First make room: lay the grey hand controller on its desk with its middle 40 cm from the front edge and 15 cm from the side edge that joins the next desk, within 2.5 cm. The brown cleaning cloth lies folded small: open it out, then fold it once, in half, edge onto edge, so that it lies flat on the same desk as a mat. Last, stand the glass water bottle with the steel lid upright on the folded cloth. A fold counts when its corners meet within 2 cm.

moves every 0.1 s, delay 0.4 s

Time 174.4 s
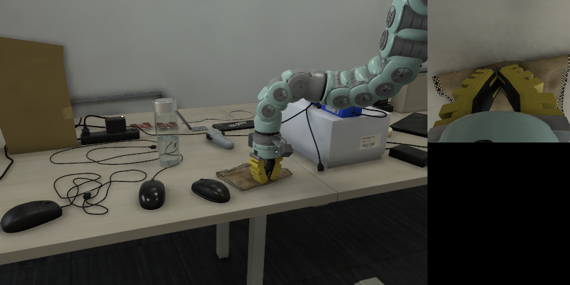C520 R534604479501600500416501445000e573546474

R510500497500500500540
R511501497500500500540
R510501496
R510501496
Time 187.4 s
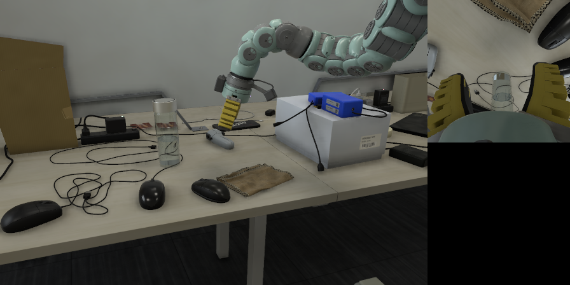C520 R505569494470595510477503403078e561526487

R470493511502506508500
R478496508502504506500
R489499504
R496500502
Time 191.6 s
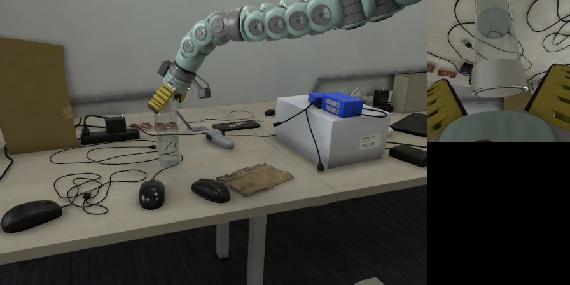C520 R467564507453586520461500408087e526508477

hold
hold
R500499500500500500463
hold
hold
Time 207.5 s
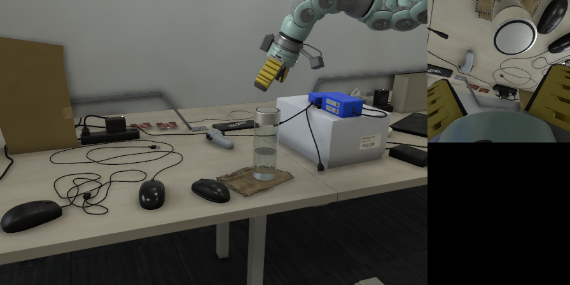C520 R535548492471594515452499412087e591502483

R504507516493506488500e479490515
R502503509496504493500e487492510
hold
hold
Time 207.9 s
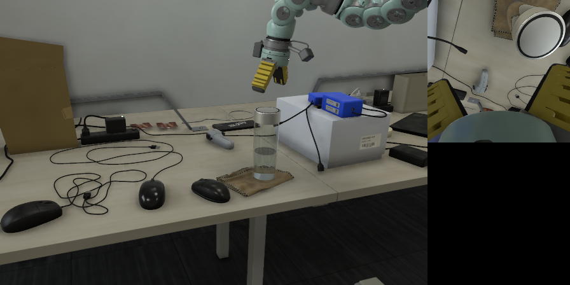C520 R537551500491600504445499416087e582501488

R500500501501500500500
hold
hold
hold
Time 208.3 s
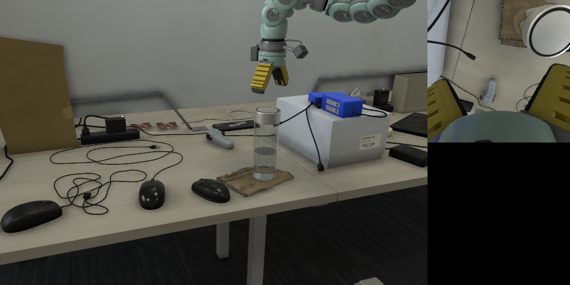C520 R537552503500600499441499419087e576498492

hold
hold
hold
hold
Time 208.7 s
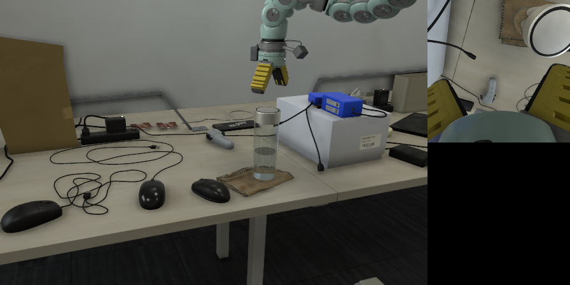C520 R537552503500600500441500419087e576498492

hold
hold
hold
hold
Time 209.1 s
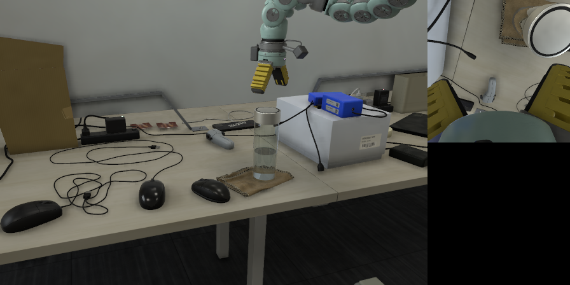C520 R537552503500600500441500419087e576498492

hold
hold
hold
hold
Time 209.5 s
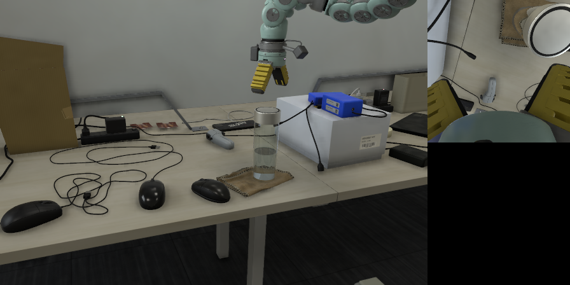C520 R537552503500600500441500419087e576498492

done
